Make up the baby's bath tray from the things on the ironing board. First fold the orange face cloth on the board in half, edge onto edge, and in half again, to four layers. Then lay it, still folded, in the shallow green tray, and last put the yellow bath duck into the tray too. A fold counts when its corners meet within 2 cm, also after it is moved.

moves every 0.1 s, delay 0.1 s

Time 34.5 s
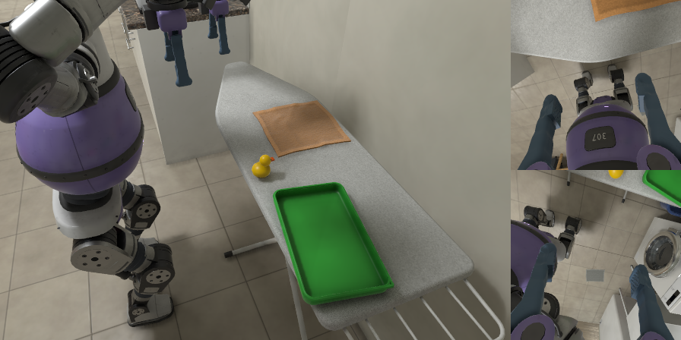C543 R459591421500600500536500407100e419557355 L471613504500600500536500407100e424570567

hold
R501500500
R503501498501501500500
R507502494503503500500
R512503489505505499500e500515491
R517506485506506499500e500520489
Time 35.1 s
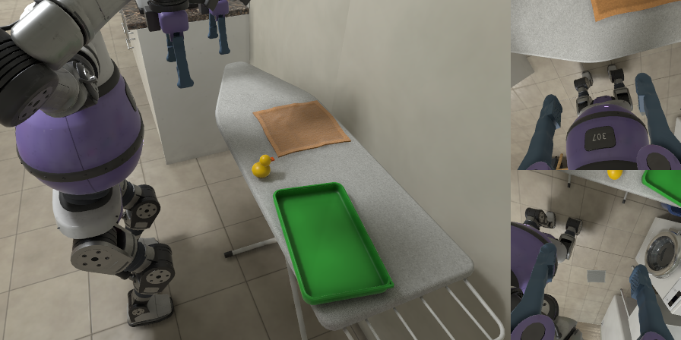C543 R460591420500600502534502406100e419560354 L471613504500600500536500407100e424570567

R520509483508507499500e502525488
R524513482509508500500e505531487
R528518481509509500500e508535488
R531524481509509501500e511539490
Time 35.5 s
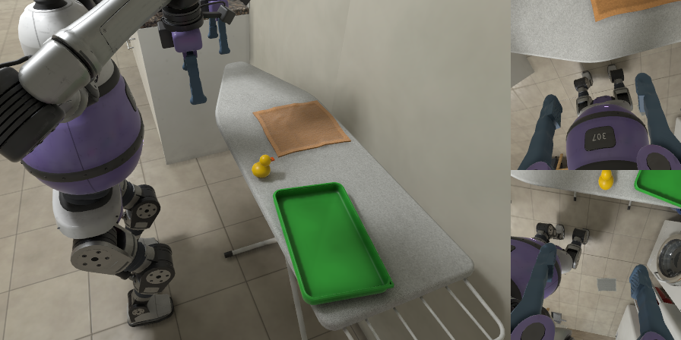C543 R469595413501599514524513404100e420571348 L471613504500600500536500407100e424570567

R532530485509508502500
R534537490508507503500e520547497
R535542497507506504500e525546502
R535546506505504504500e529546508
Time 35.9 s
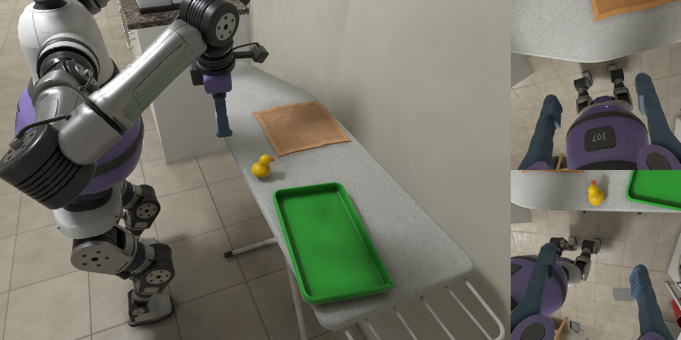C543 R483608406501596528511528405100e427590345 L471613504500600500536500407100e424570567

R534548516503502504500e533543515
R532548525500500504500e534537520
R530545533498497503500e538530527
R528541540496496502500e538526531
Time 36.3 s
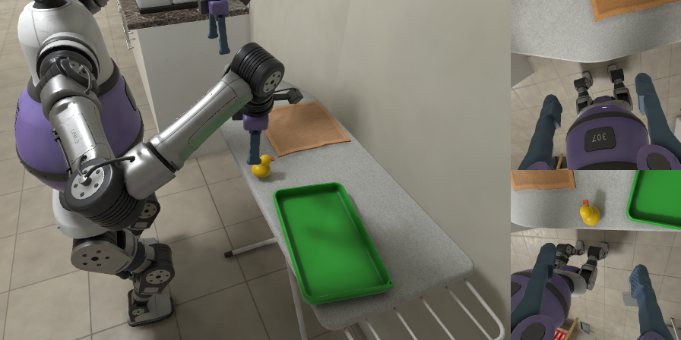C543 R498629412494594533506534406100e441609352 L471613504500600500536500407100e424570568

R525537544494495501500e538518535
R521531545492493499500e535512536
R518525544491493497500e532507537
R515520542491493496500e528503536
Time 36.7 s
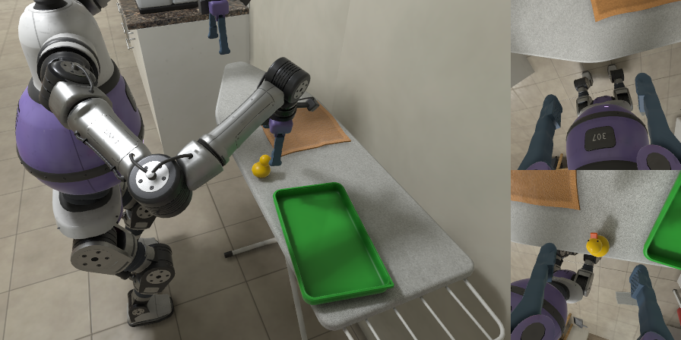C543 R509646431489596524514526404100e458618367 L472613504500600500536500407100e424571567

R513515538491493495500e524499534
R512511533491494494500e521496532
R510507527492495494500e517493527
R507504522493495495500e512494521
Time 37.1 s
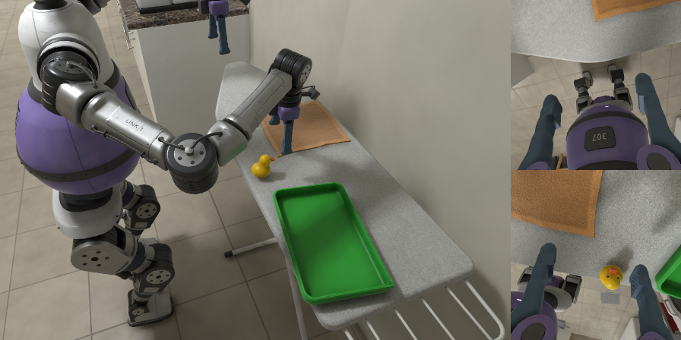C543 R515653448494599509525510404100e469618383 L471613504500600500536500407100e424570567

R505502516495496496500e509495517
R503501510497498497500e505497510
R502501504498499498500
hold
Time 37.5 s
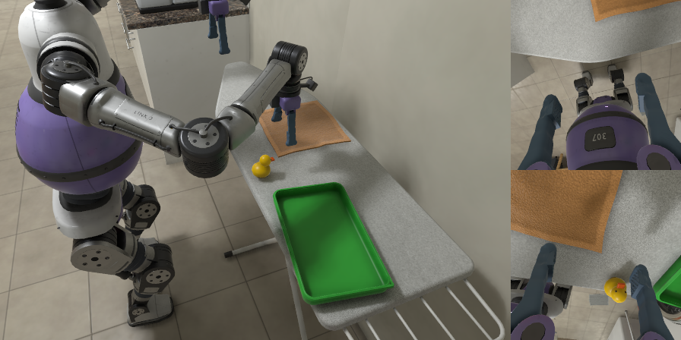C543 R518654455500600501531501405100e473616391 L471613504500600500536500407100e424570567

R500500500
hold
hold
R500509500500500500460
R499519500500500500460
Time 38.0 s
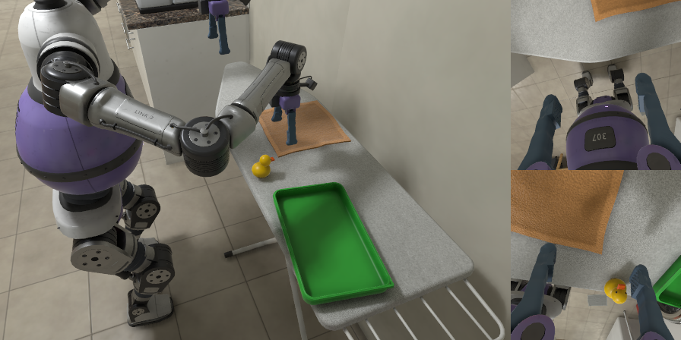C543 R518654456500600500531500405100e474616391 L471613504500600500536500407100e424570567

R498524499501500501460
R498525500501501501460
R499524500500501500468
R499522500
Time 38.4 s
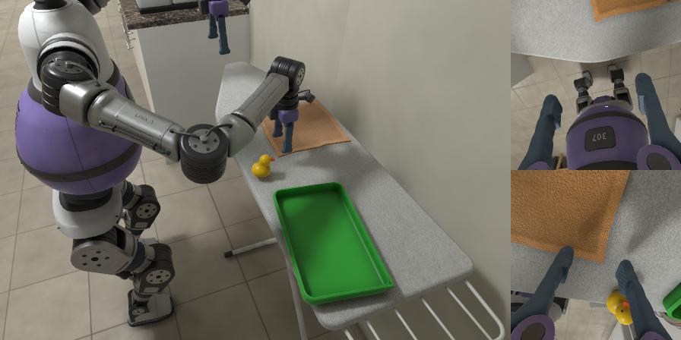C543 R517665456499600500530501405058e472620390 L471613504500600500536500407100e424570567

R500516500
R500510500
hold
hold
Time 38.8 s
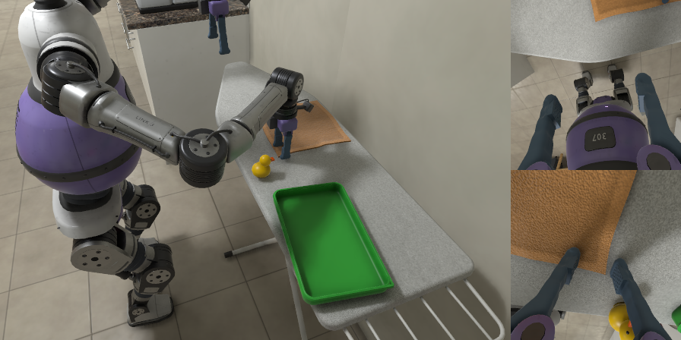C543 R517671456500600500530500405044e472622390 L471613504500600500536500407100e424570567

hold
hold
R500501500
R500502500
R500503500
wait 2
R498502505500500500460
R495502513500500500460
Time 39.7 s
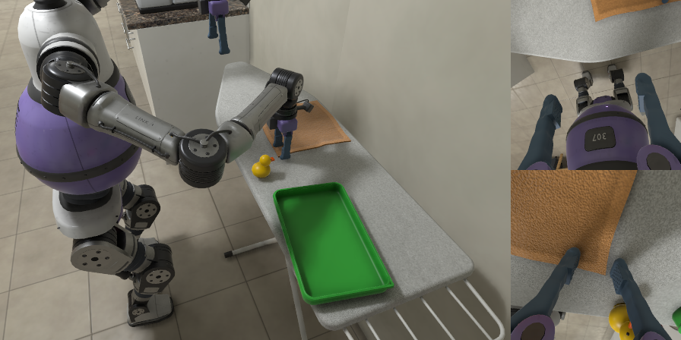C543 R517671456500600501530501405044e472622390 L471613504500600500536500407100e424570567

R495502515499499500460
R497502509499499500463
hold
hold
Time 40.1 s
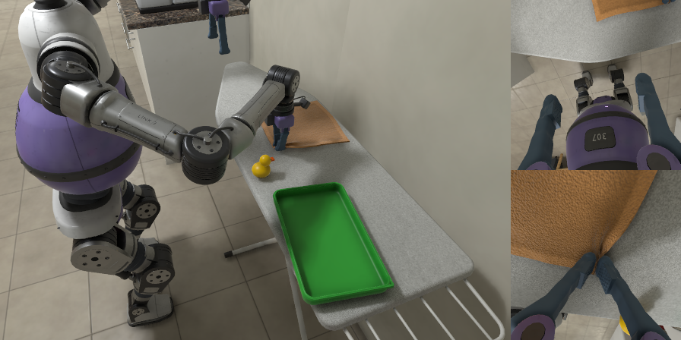C543 R516672460500600500531500405003e473623393 L471613504500600500536500407100e424570567

hold
hold
R498490506
R496480513
R493476521
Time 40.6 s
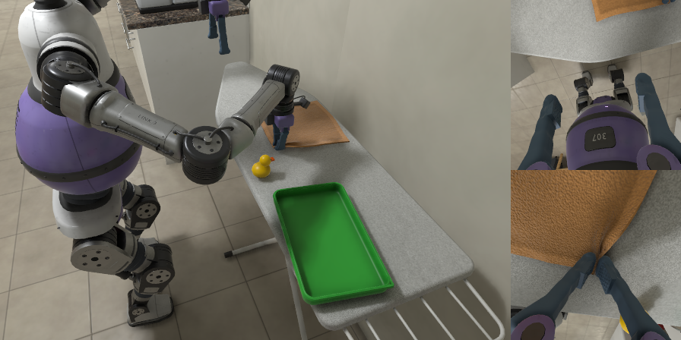C543 R515670461500600500531500405003e473622393 L472613504500600500536500407100e424570567

R491477527
R489484532
R487493536
R487499538
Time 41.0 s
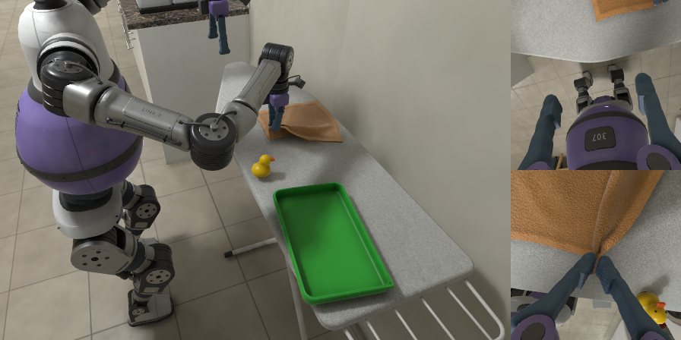C543 R511661473500600500531500405003e476620402 L471613504500600500536500407100e424570567

R488502538
R488511534
R490518529
R492520521
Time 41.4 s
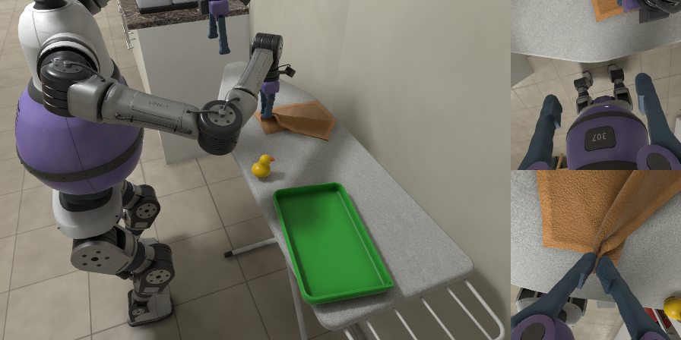C543 R505664490500600500531500405003e478622417 L471613504500600500536500407100e424570567

R495517514
R498510507
hold
R499500501
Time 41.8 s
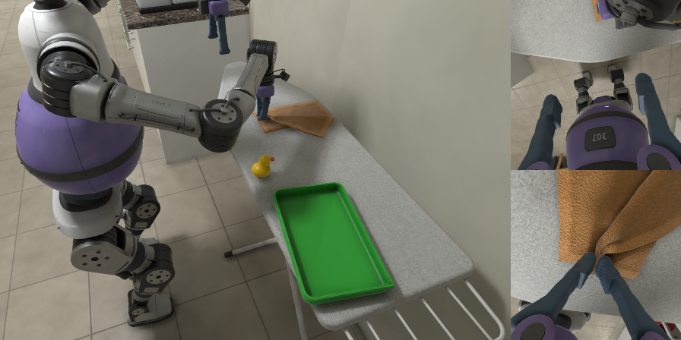C543 R503670496500600500531500405003e478624420 L471613504500600500536500407100e424570567

hold
R500500500500501500525
hold
hold
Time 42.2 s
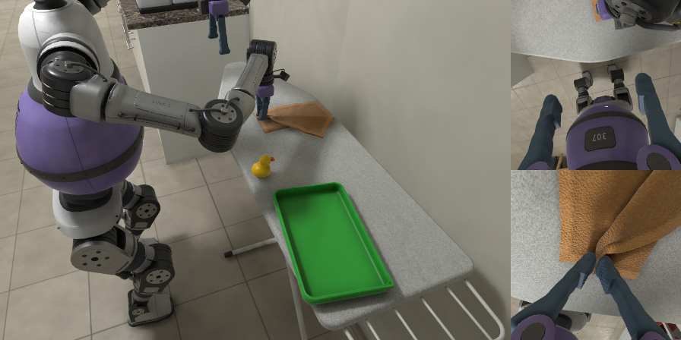C543 R503669496500600500530500405003e478624420 L471613504500600500536500407100e424570567

hold
hold
hold
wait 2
R499500502
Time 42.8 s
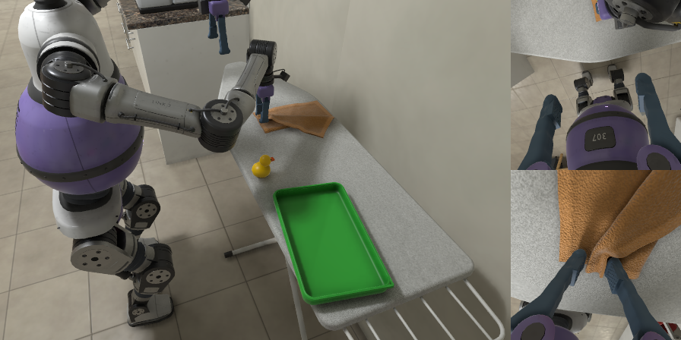C543 R503669496500600500530500405028e478624420 L471613504500600500536500407100e424570567

R496498512
R494494522
R497481519
R504471508500502500500
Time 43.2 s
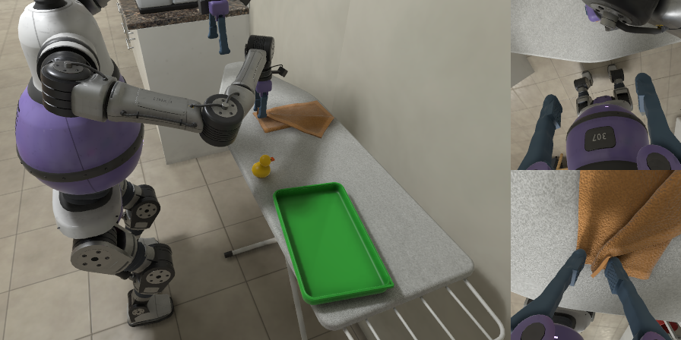C543 R501667502500600500530500405028e478623425 L471613504500600500536500407100e424570567

R521476493500510499500
R538488482500518497500
R547496475500522497500
R550498473500523497500
